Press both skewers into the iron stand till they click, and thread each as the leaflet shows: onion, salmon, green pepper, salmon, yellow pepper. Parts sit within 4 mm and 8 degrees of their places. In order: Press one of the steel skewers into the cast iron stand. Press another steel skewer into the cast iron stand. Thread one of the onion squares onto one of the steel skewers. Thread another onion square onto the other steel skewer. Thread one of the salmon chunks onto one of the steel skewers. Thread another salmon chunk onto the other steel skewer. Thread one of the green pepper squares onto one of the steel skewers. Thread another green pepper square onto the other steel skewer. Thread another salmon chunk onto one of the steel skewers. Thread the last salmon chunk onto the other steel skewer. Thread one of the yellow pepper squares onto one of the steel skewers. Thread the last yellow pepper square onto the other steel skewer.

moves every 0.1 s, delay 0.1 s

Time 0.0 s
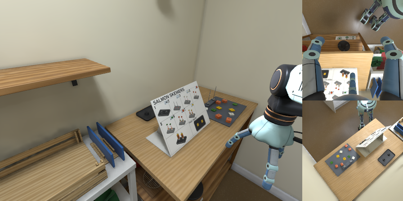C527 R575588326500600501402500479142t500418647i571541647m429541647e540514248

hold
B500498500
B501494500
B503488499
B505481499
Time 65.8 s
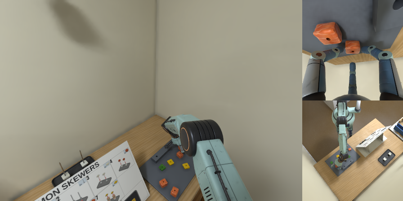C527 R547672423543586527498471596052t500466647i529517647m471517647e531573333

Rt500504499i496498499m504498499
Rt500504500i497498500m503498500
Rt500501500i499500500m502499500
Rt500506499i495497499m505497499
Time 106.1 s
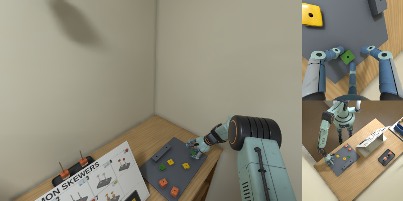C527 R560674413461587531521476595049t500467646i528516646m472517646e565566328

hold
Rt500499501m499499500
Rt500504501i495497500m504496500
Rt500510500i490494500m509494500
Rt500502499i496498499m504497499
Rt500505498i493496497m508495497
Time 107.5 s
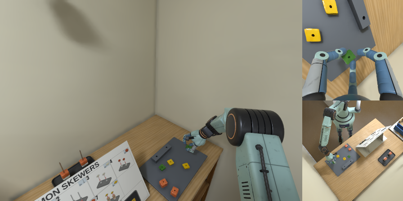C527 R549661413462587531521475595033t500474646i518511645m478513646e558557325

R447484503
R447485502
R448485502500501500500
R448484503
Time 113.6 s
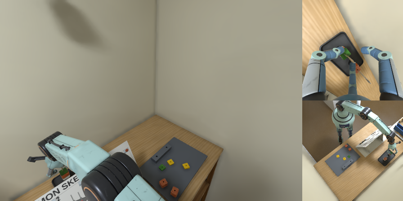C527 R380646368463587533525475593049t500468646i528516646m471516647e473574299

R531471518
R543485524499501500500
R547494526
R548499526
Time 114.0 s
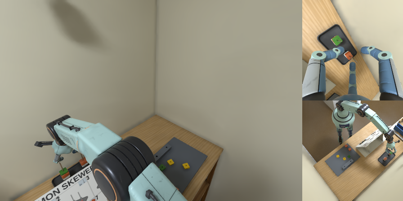C527 R392633375463586534527475593049t500468646i528516646m472516647e482562300

R549500527500501499500
R549500527
R548500527
R547500526
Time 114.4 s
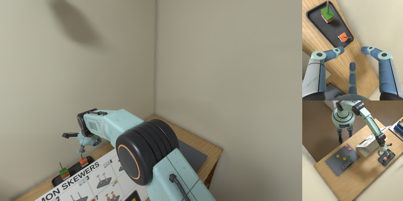C527 R414632387463587534528475593049t500468646i528516646m472516647e494554305

R547499527500501500500
R548499527
R549500527
R549500527500501499500
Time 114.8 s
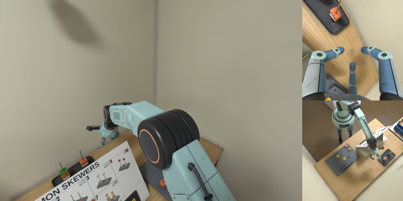C527 R434632399463587534528475593049t500468646i528516646m471516647e504550309

R548500526
R548500526500501500500
R549501524
R551507518500501500500
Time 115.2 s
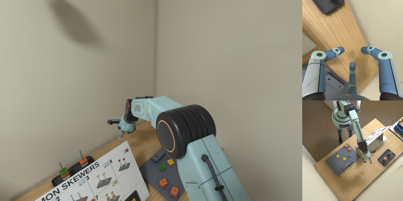C527 R456632410464587535529475592049t500468646i528516646m471516647e514550314

R550513509
R548519497500501499500
R544525485
R537529476500501500500
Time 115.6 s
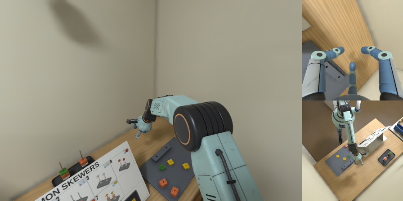C527 R478638414465587535530475592049t500468646i528516646m471516647e523548316

R534532471
R532532468
R531532468499501499500
R531533467
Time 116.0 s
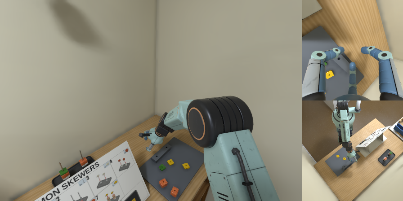C527 R493651403465586536531475592049t500468646i528516646m471516647e530543314

R530532469500501500500
R524526475
R518520481
R509511489
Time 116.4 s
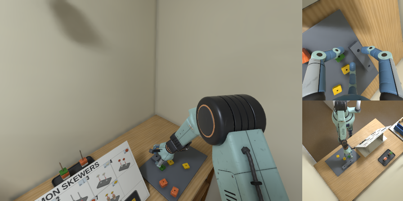C527 R506664390465586536533475591049t500468646i528516646m471516647e535542314

hold
hold
R500500500
R500501500
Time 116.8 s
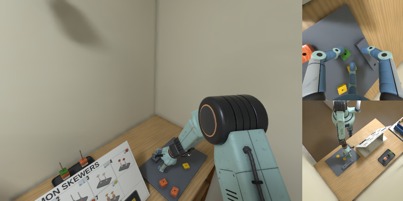C527 R508667387465587536532475591049t500468646i528516646m471516647e536542314

R500506501499499500500
R499512501499497500500
R500515501
R500515500
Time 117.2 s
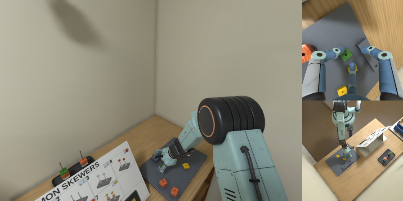C527 R508670388465587535531476592049t500468646i528516646m471516647e536544316

R500512499
R500507500
R500503500
R500502500t500499500
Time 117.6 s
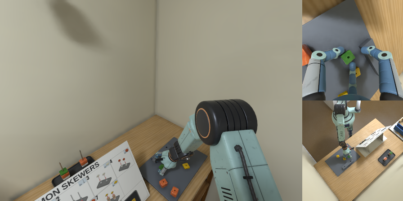C527 R508674388464587534530476592049t500468646i528516646m472516646e535547319

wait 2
Rt500511500i491494500m509494500
Rt500502500i497498499m503498499
Rt500505499i493496498m507495498
Rt500503499i494497498m506496498
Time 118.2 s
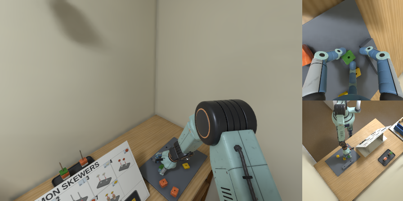C527 R508675388465587534530476592037t500474646i523513646m477514646e535548319

R500494500t500504499
R500483500t500505499i496498499
R495473504i499499500m503496499
R487467510t500503500i501501501m500496500
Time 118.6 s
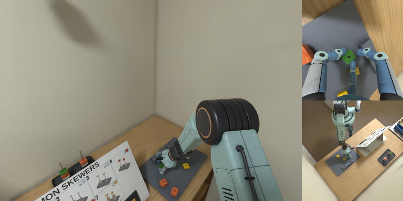C527 R508672387464587534530476592032t500474646i518510644m479514646e536546317

R477467518
R469470525500499500500m501496499
R464472529t500502499i501500500
R464473529
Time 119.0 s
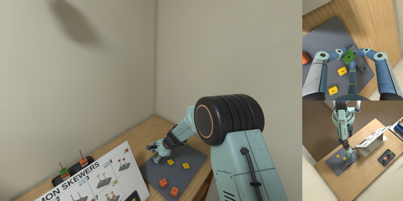C527 R499658395464587534529476592033t500474647i519511645m478513647e532542313

R463473528
R461473527501499500500
R460475523
R455477518
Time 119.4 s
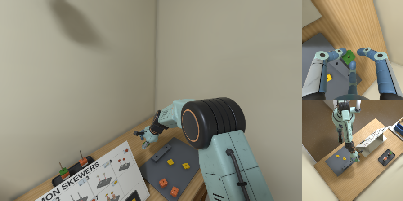C527 R483646407464587534528475593033t500474646i519511645m478513646e525545315

R451481509
R449486500500499501500
R448489493
R450494486
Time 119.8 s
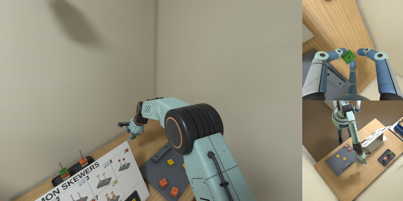C527 R462637411464587534528476593033t500474646i519511645m478513646e516550316

R449495482501499500500
R450497481
R449497481
R449497481
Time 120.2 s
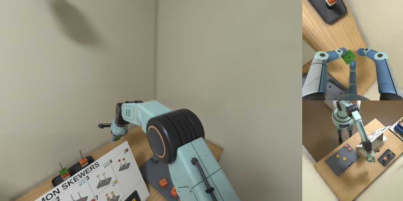C527 R440635404464587534527475593033t500474646i519511645m478513646e506553313

R449497481500499500500
R449498481
R450500481500499501500
R450503481500499501500
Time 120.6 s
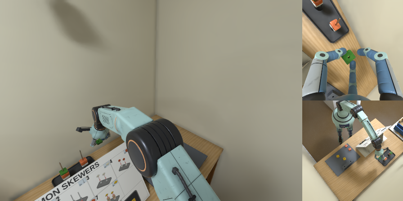C527 R417634396464587533526475593033t500474646i519511645m478513646e494559310

R455505483
R466506487
R478504492
R491501497
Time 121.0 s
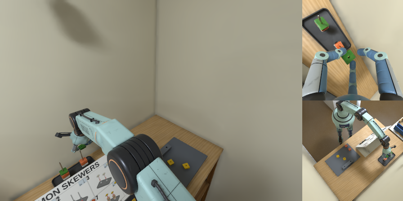C527 R399635388463587533525475594033t500474646i519511645m478513646e484570308

hold
R500500500
hold
R500503500
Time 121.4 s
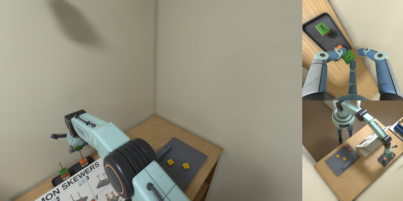C527 R396636387463587533525475594033t500474646i519511645m478513646e482572308

R501507499500499500500
R501511499
R501513500
R500518500
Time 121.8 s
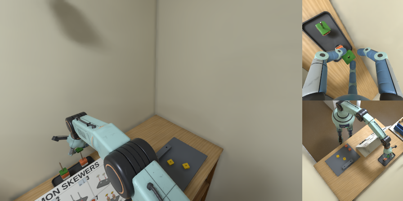C527 R396639387463587533524475594033t500474646i519511645m478513646e482572308

R500526500
R500531500
R500532500
R500525500
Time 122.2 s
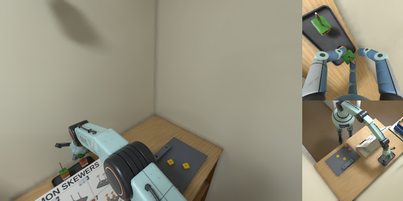C527 R396651387463587532524476594033t500474646i519511645m478513646e481576309

R500516500
R500509500
hold
hold
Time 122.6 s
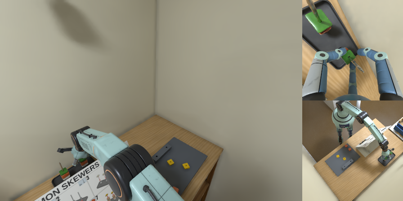C527 R396657387463587533525475594033t500474646i519511645m478513646e481579310

hold
Rt500501500m501498500
Rt500501500m501500500
Rt500498500i502501500m498501500
Rt500496500i504502500m496502500
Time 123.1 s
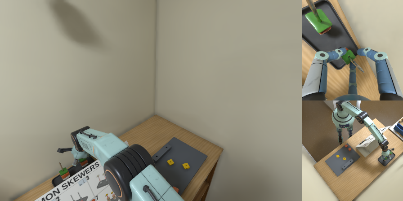C527 R396657387462587533525475594034t500474646i519511645m477514647e480579310

Rt500492500i508504501m494503500
Rt500494500i508504501
Ri506504501
hold
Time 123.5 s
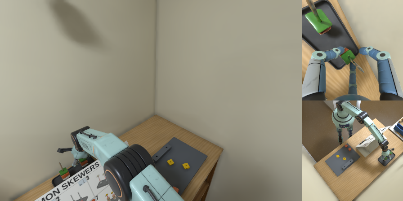C527 R396657387462587533525475594047t500467646i526514646m472516647e480579310

R500493500m499500500
R500480500500499500500
R500469500501495498500
R501463500503489495500
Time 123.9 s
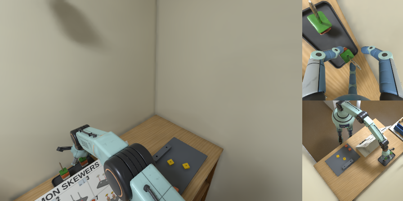C527 R396653387462587532524475594051t500466646i528516646m471517647e481577309

R502461501504485493500
R505465502504484493500i501500500
R512471504503484492500
R521478507503484492500
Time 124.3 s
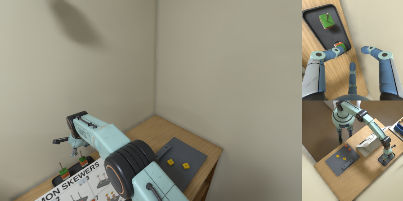C527 R398637388464588530502469595051t500466646i529517646m471517647e482574309

R530486509503484492500
R535489511503483492500
R537491511503483491500
R537492511502484492500
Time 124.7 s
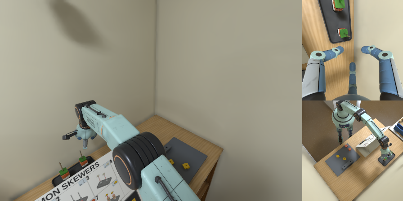C527 R410630391468591526475465590052t500466646i529517646m471517647e488568311

R537492511502484492500
R537492512502483492500
R537493511501483492500
R537492512501483492500
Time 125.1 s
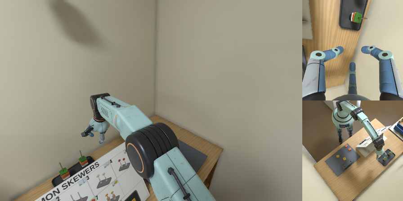C527 R426627396473594522449467579052t500466646i529517646m471517647e495563313

R537492512501483493500
R537492511501483493500
R537492511501483493500
R537491511501483493500
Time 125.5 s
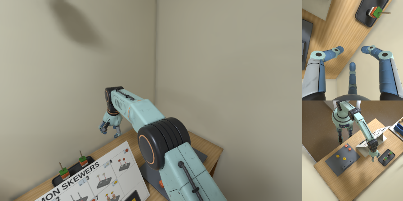C527 R442623401478596517427472563052t500466646i529517646m471517647e502561316

R536493510500483493500
R534495508500483493500
R532499505499483494500
R531501501498483494500
